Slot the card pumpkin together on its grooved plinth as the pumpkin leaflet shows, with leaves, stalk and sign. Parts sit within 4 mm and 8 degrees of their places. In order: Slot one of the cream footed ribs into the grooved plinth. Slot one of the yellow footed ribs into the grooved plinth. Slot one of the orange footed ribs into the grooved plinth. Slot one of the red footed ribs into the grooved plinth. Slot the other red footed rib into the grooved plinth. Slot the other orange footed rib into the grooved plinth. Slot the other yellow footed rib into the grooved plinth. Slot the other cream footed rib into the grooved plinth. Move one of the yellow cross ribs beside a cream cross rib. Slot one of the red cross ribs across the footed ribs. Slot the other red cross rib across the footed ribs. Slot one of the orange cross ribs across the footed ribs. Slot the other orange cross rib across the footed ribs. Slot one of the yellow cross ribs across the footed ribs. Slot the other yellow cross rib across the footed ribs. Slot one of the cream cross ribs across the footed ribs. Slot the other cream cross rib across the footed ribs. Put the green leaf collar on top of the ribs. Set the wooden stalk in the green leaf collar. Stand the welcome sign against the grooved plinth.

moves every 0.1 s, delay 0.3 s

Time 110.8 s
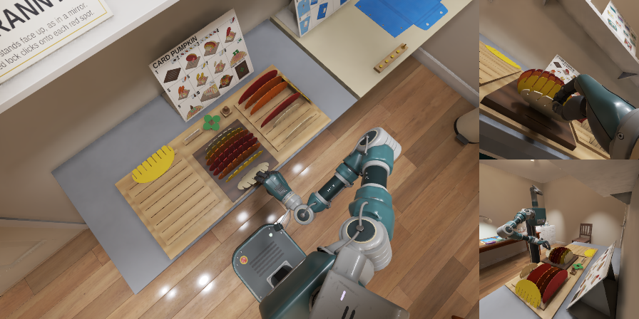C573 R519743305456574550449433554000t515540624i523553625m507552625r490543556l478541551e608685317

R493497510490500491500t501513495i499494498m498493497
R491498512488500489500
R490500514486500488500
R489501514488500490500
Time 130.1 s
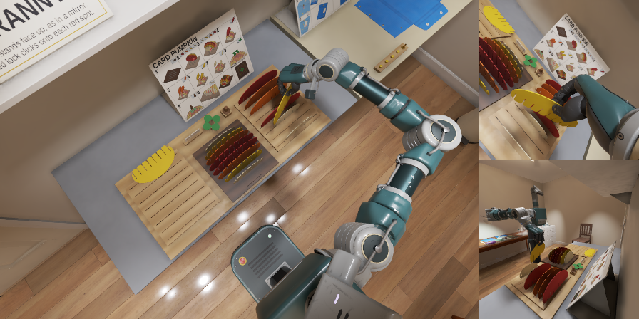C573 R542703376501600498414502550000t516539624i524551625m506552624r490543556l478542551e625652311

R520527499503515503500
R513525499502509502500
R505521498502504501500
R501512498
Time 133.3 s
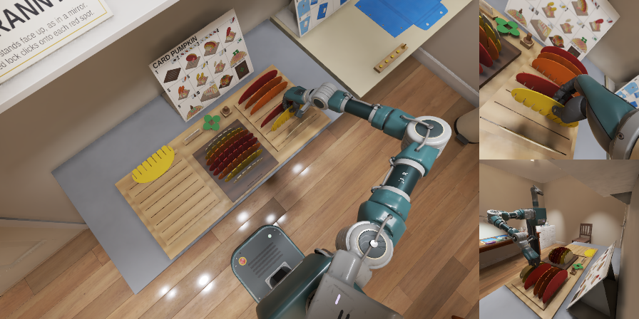C573 R552740380500600495433504574004t515536624i525554625m506555624r490543556l478542551e623656312

R499497499m500504501l501498504
R499492499m500504501r500499504l501498503
R499484499r500500502l501499503
R499474499r500500502
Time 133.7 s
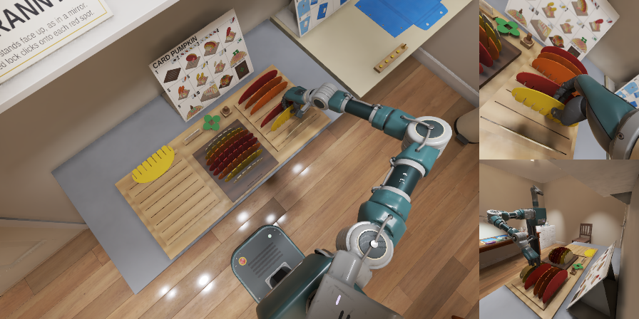C573 R552740380500600495433504574014t515532624i524562625m506560625r490541562l478540555e623656312

R500466498m500499500
R500464498l500500501
R500469498
R499481498l500501501
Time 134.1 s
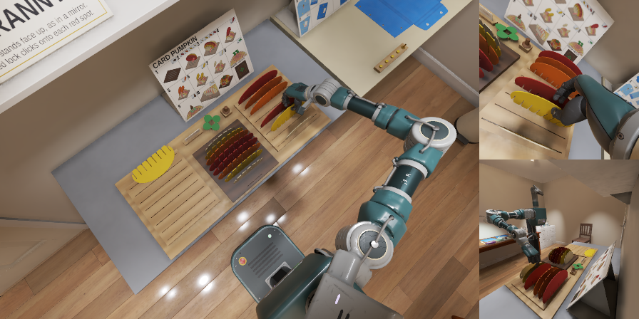C573 R552733380500600495433503574016t516532624i524562625m506563625r490540565l479538558e624655311

hold
hold
hold
hold
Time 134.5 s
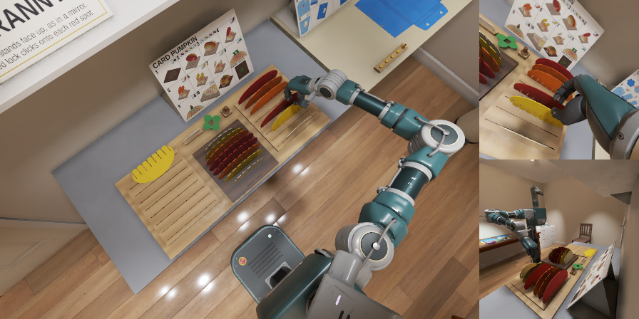C573 R552722380500600495433504574015t516532624i524562625m506562625r490540566l479539559e627654309

hold
Rt499495502i500506502m500497498
Rt499482503i498521503m499486485
Rt499467501i495533501m499480467
Rt500464498i492535497m500488459
Rt501472496i495524495m501497468
Ri496512497m501501482
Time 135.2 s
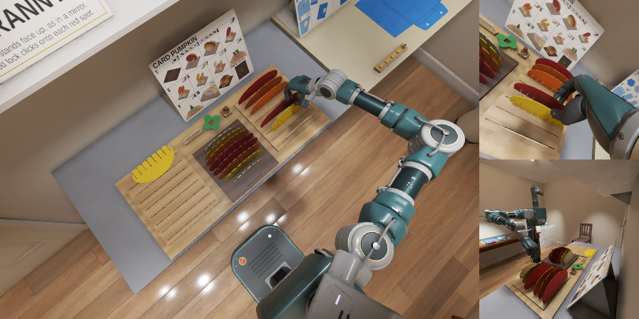C573 R552723380500600495433504574022t515526626i523569627m506557621r490540566l479539560e627654309

Rm501499492
Rm500499496
hold
hold
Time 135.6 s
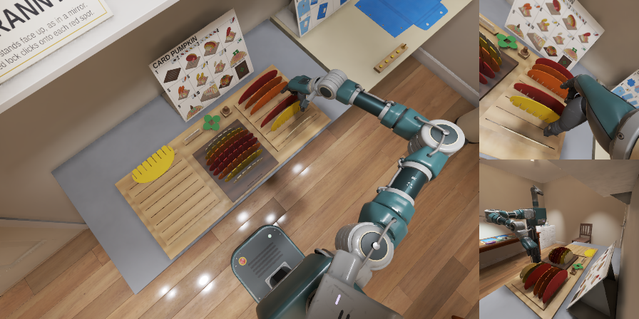C573 R552723380500600495433504574069t515490623i516603625m506545578r490540566l479539560e627654309

hold
R497500501t500511502i500488502
R495502503501500500500t500517502i500482502
R494503504t500516501i500483501
R494504504502501500500t500512500i500488500
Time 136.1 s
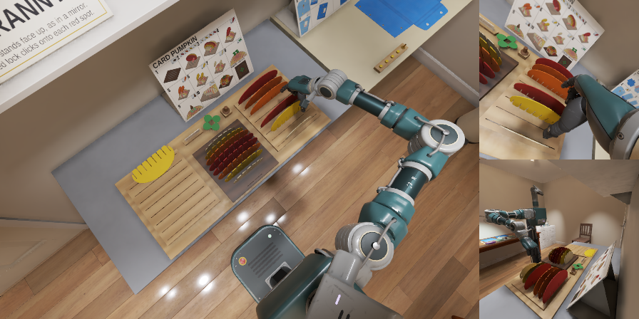C573 R552723380500600495433504574071t515488623i515605624m506544574r490540566l479539560e627654309

R495504504t500510500i500488500
R496504504t500513500i500487500
R495504504501500500500t500513500i500488500
R495505503502500500500t500510500i500488500
